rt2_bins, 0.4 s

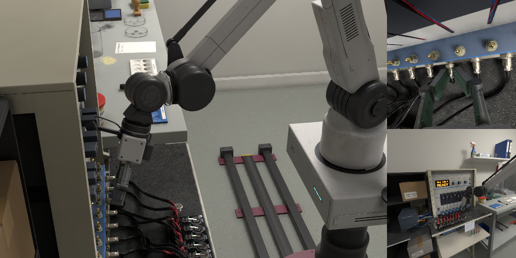R 673 219 18, 31 25 -92, 0 -96 -26, 11. Camera 639 1202 769, -12 -85 -51, -99 14 0

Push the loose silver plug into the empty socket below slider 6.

0 136 128 126 128 128 128 255
